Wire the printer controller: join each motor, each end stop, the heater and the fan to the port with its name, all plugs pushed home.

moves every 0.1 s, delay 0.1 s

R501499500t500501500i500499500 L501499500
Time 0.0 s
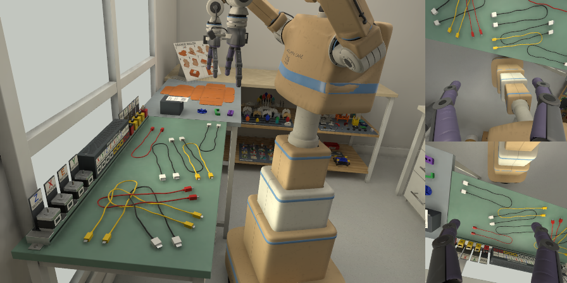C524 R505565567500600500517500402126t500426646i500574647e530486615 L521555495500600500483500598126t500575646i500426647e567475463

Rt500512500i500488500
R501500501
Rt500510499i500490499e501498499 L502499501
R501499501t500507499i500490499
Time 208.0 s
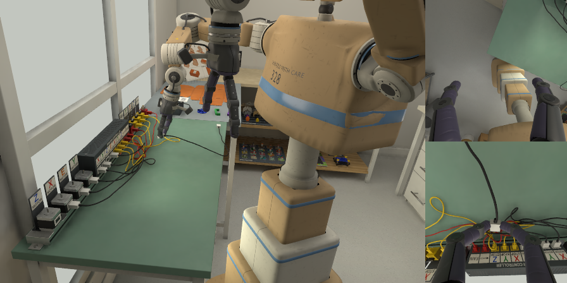C524 R458618517476597504484500401014t500483645i500513645e480526558 L507555401500600500464500593126t500575646i500426647e559475378

R464506457501494509500t500526486i500465478
R462512463501498510500t500529484i500461474
R462520472500500510500t500532481i500457469
R464525481500500509500t500535478i500454464
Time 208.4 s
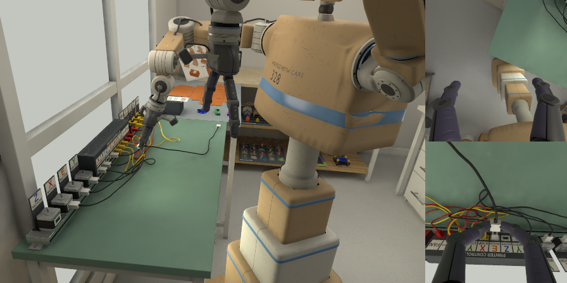C524 R442622498465593503492500400013t500484645i500513645e477531540 L508555401500600500464500593126t500575646i500426647e559475378

R474522491500500507500
R484516497500501506500
R493509501i500454463
R499502502
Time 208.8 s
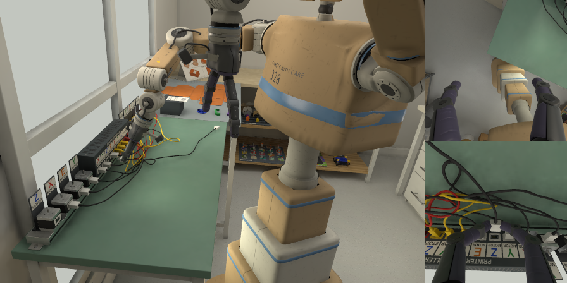C524 R432631494457590504491500400013t500484644i500513645e478538534 L508555401500600500464500593126t500575646i500426647e559475378

Rt500530483i500458471
Rt500524487i500464478
Rt500519492i500472485
Rt500515494i500477489
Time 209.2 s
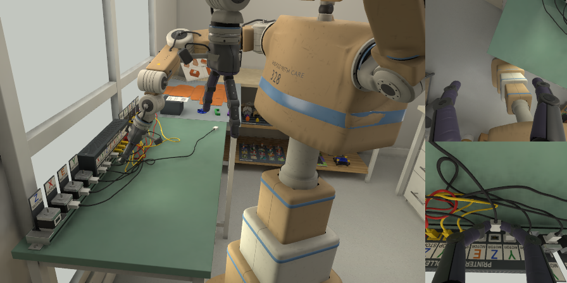C524 R431632494456590503491500400013t500484645i500514645e478538534 L508555401500600500464500593126t500575646i500426647e559475378

hold
R502499501
hold
hold
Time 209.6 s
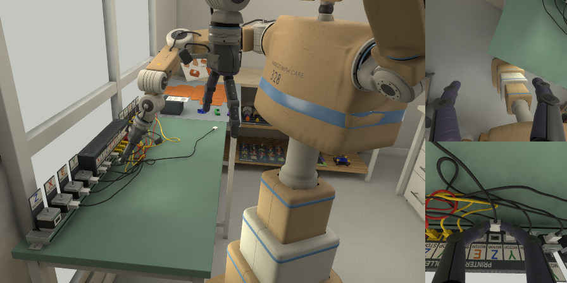C524 R431632494456590503491499400014t500483645i500513645e478538534 L508555401500600500464500593126t500575646i500426647e559475378

hold
R493498500502500501500
R485497500503500502500
R484497501
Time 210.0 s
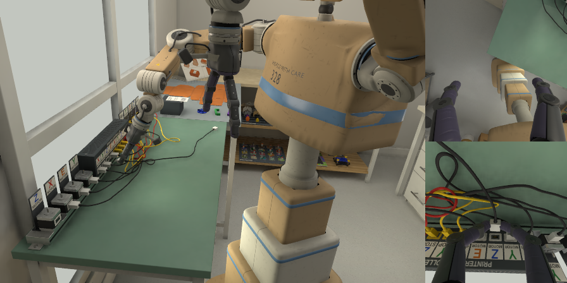C524 R428632494455589505491502400014t500483645i500513645e478538532 L508555401500600500464500593126t500575646i500426647e559475378

R488498502
R492498501
R496498500
R499498500
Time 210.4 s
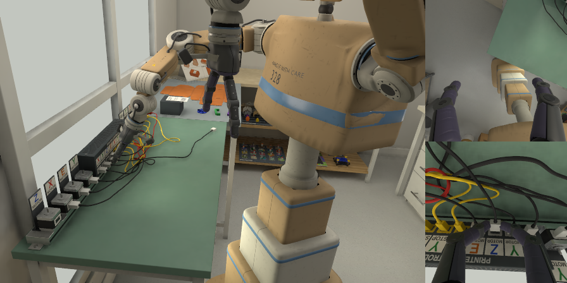C524 R424632494455589506491502400014t500483645i500513645e478539530 L508555401500600500464500593126t500575646i500426647e559475378

R499499501
R499499501
R498498501
R496499502t500521490i500472485
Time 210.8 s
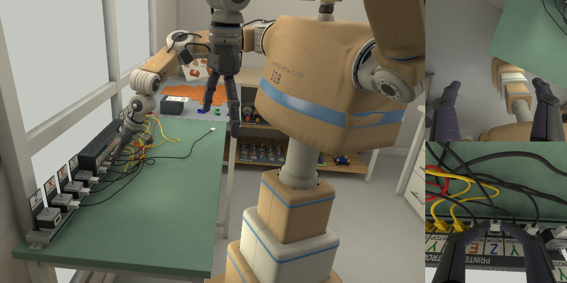C524 R423632494455589506491502400014t500483645i500513645e478539530 L508555401500600500464500593126t500575646i500426647e559475378

R495499502t500524488i500468481
R493499502501501501500t500528485i500464477
R492499502t500531482i500459472
R491498503t500534479i500456468
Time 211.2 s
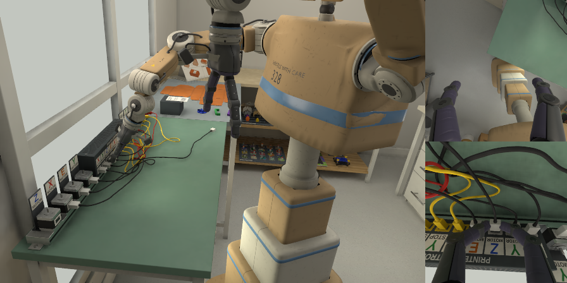C524 R422632495455589506491503400013t500483645i500513644e478539529 L508555401500600500464500593126t500575646i500426647e558475378

R490499503t500535477i500455465
R488499504
R487499504
hold
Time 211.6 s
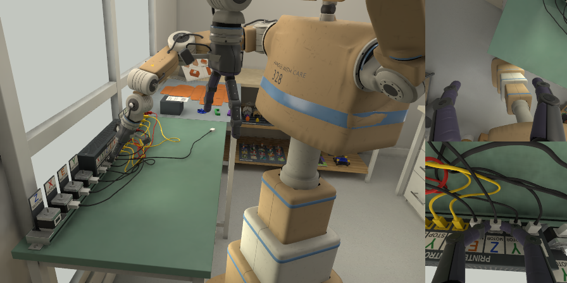C524 R421632495456589506492503400012t500484644i500513644e479540528 L508555401500600500464500593126t500575646i500426647e558476378

R490499504
hold
hold
R490500504
R489500504
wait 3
R495499502500500501500t500531483i500460473
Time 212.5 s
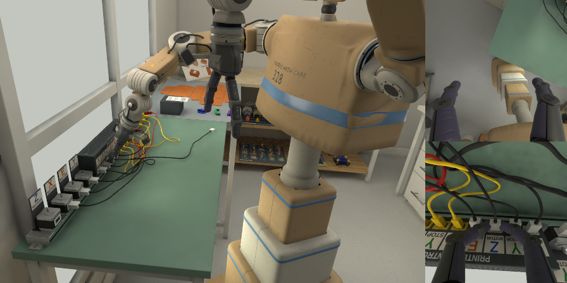C524 R421632495456589506492503400012t500484644i500513644e479540528 L508555401500600500464500593126t500575646i500426647e558476378

R500498501500500500500t500522490i500471484
R501498501t500508497i500489496
Rt500499500i500501500
Rt500499500
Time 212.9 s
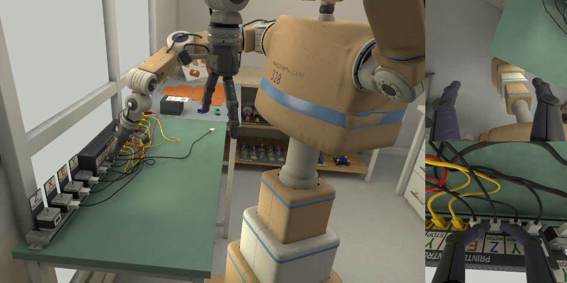C524 R421632495456590506492502400014t500482645i500513644e478539529 L507555401500600500464500593126t500575646i500426647e558476378

R501499501
R505500500
R509501500499500500500
R513502500498500500500t500501499
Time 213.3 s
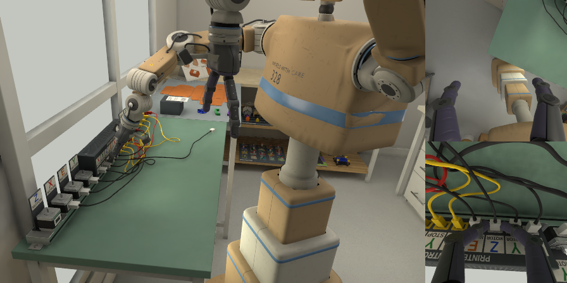C524 R421631495455589506492502400017t500481645i500514644e478539530 L507555401500600500464500593126t500575646i500426647e559475378

R514502500e500499504
R510501500
Rt500499501i500503501
Rt500498502i500505502
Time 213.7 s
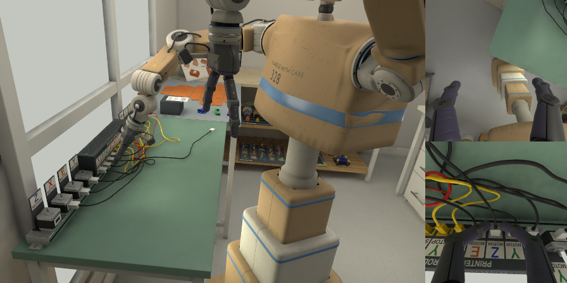C524 R425632495455589504492501400016t500482644i500514644e478539532 L508555401500600500464500593126t500575646i500426647e559475378

Rt500501502i500500503
Rt500503501i500499502
Rt500504500i500496500
Rt500505500i500494500
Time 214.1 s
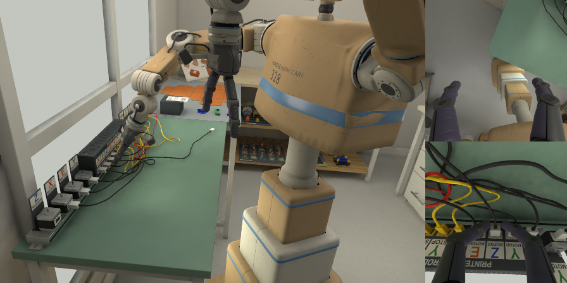C524 R425633495456590504492501400016t500483646i500516647e478539532 L508555401500600500464500593126t500575646i500426647e559475378

Rt500505500
Rt500505500i500495500
Rt500505500i500495500
Rt500505500i500495500
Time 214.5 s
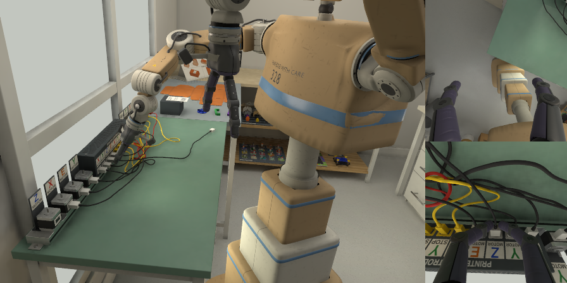C524 R425633495456589504492501400005t500489646i500510647e478539532 L508555401500600500464500593126t500575646i500426647e559475378

Rt500500499i500497500
Rt500505498i500492497
Rt500510496i500486494
Rt500513495i500482491
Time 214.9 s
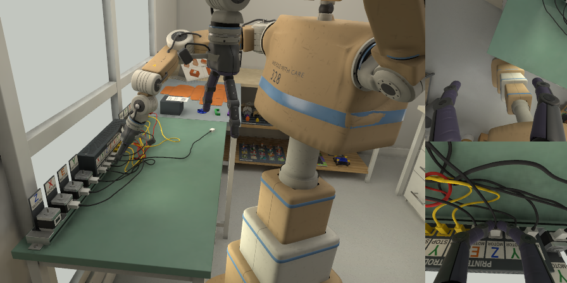C524 R425633495456590504492501400002t500490646i500508647e478539532 L508555401500600500464500593126t500575646i500426647e559475378

hold
R499498501
R496498502
R493498503
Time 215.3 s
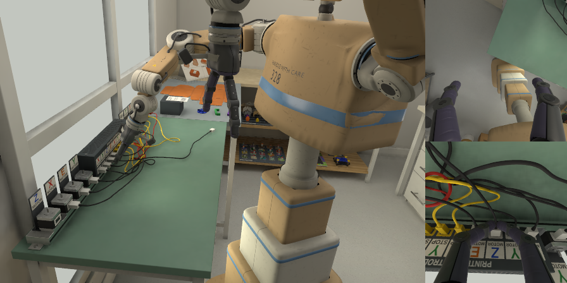C524 R425633495456590504492501400001t500491646i500508647e478539532 L508555401500600500464500593126t500575646i500426647e559475378

R489498503
R487497504
R485497505
R485497506
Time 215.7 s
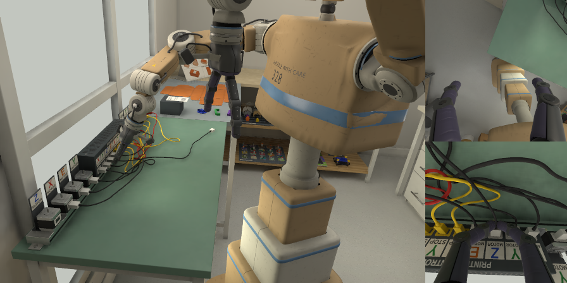C524 R424633495458590504493501400001t500491646i500509647e478539530 L508555401500600500464500593126t500575646i500426647e558475378

R487497505
R494497503
R501498500i500482492
R502498500t500506497i500488494
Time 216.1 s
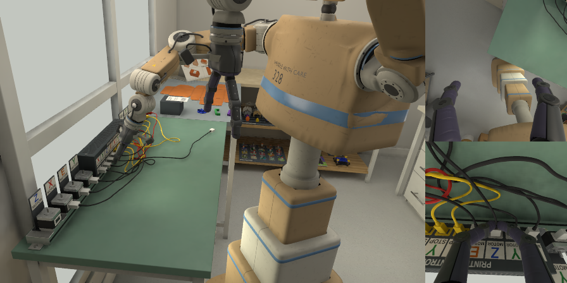C524 R424633495457590504492501400001t500492646i500509647e478539531 L508555401500600500464500593126t500575646i500426647e558476378

Rt500498499i500499498
Rt500492500i500507500
Rt500491500i500509500
Rt500492501i500510501
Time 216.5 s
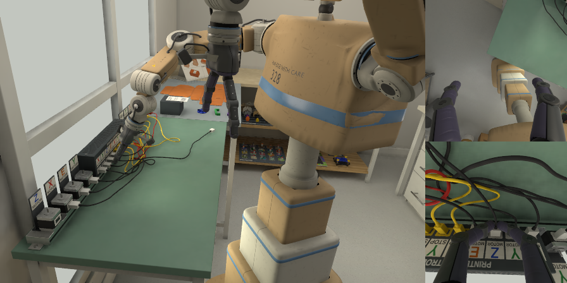C524 R424633495456590504492501400008t500486645i500511646e478539531 L507555401500600500464500593126t500575646i500426647e558475378

Rt500497501i500508501
Ri500502500
Rt500501500i500499500
Ri500498500
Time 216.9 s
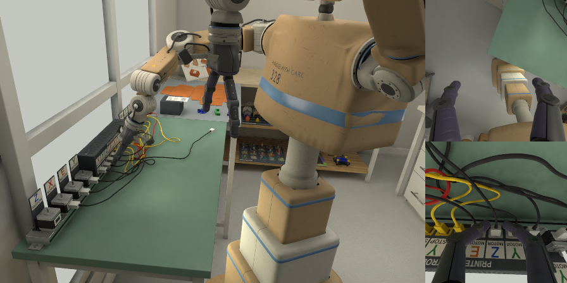C524 R424633495456589504492501400020t500482646i500518647e478539532 L508555401500600500464500593126t500575646i500426647e559475378

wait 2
R503494499
R504489497
R504483490
R504481482
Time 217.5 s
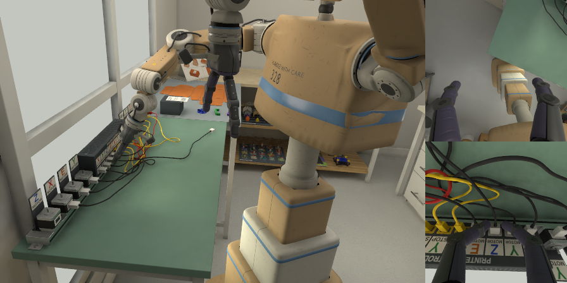C524 R425630494455589504492501400019t500482646i500517647e478537531 L508555401500600500464500593126t500575646i500426647e559475378

R501486479500500499500
R499495482
R499499489
hold
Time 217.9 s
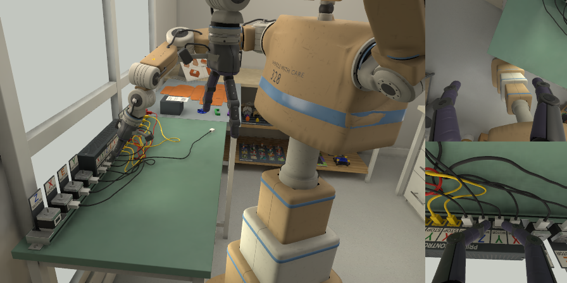C524 R425626486456590504492501400019t500482646i500517647e478536524 L508555401500600500464500593126t500575646i500426647e559475378

hold
R502498501
R502499500
R502506500
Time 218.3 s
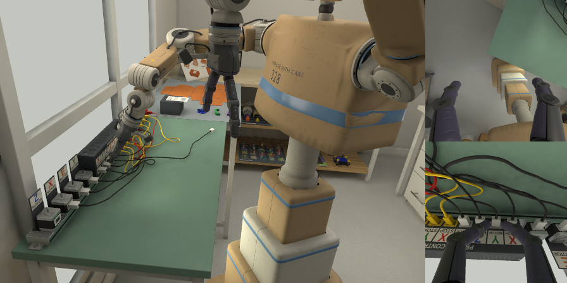C524 R425626486456590504492501400019t500482646i500517647e478536524 L508555401500600500464500593126t500575646i500426647e559475378

R502513500499500500500
R500514501
R500511501
R500506501
